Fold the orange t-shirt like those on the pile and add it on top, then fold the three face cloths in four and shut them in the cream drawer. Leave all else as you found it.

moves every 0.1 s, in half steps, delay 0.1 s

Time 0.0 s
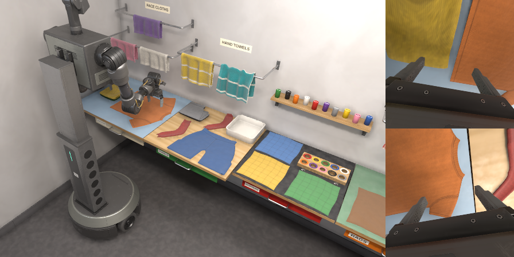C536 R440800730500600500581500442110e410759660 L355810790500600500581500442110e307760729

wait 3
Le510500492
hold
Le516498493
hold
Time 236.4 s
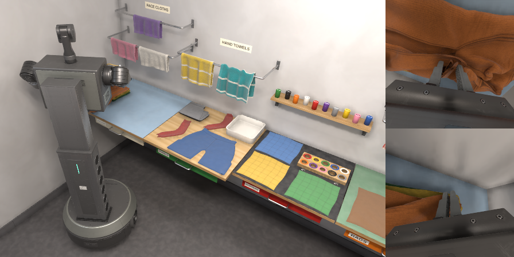C536 R334813833464565567524437574004e384749731 L319822788505596529440526425030e281781710

R500484500e498482500 L500482500e500482500
R500464500e500466500 L500464500e502466500
R500450498e506460499 L500450498e504456499
R500442498e513458499 L500442498e507452497
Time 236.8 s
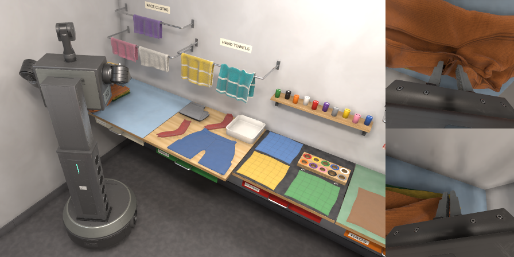C536 R334810833464565567524437574004e384746731 L319818788505596529440526425030e282778710

R500446498e508458500 L500446498e506454499
R500454500e502458500 L500454500e502456500
R500462500e496456501 L500462500e498456502
R500474500e485454501 L500474500e489460502
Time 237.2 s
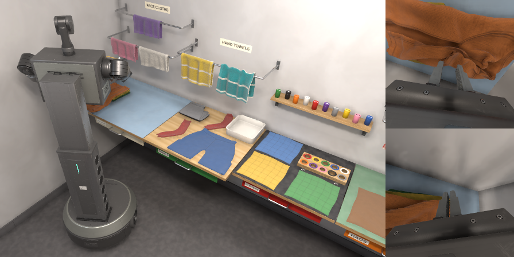C536 R334799833464565567524437574004e386737731 L319808788505595529440526425030e283769709

Le492478500
hold
hold
hold
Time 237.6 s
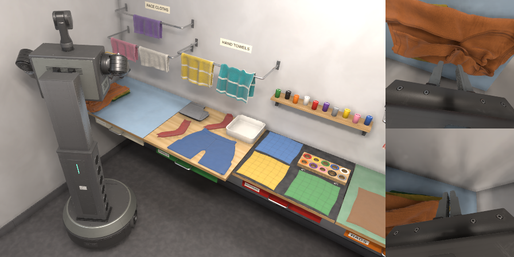C536 R334796833464565567524437574004e384731731 L319804788505596529440526425030e281764710

hold
R507496477497502497530
R515494454491506494500
R522496439489508493500
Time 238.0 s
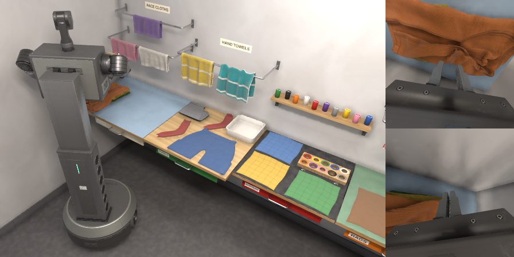C536 R334795832464566566524438574007e386734730 L319804788505596529440526425030e281764710

R523492434489510493500
R529492416486512491500 L500500500
R533490401482514490500
R536490393480514489500
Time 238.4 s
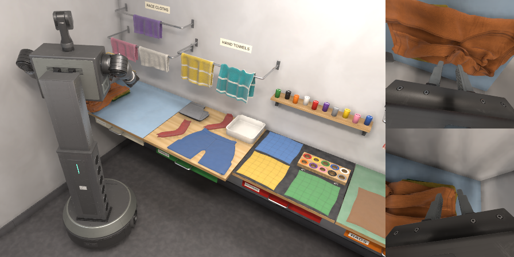C536 R340794818473573563526443578034e400746723 L320804788505596529440526425030e281764710

R536492393480514489500
R530498402482512490500
R522506411484510490500
R517510416486510491500
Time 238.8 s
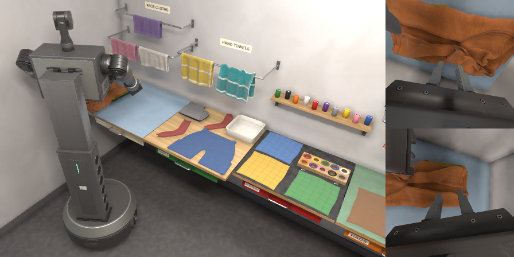C536 R347792797484582555529451582034e405756713 L320804788505596529440526425030e281764710

R515510415485510493500
R518508414485510493500
R515508423487508493500
R508506457
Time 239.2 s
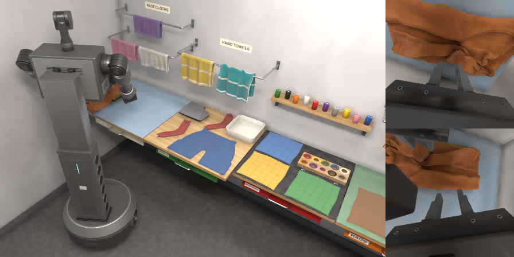C536 R351794780492588548532457584034e396766699 L319804788505596529440526425030e281764710

R501504486497502497500
R500502500
hold
hold
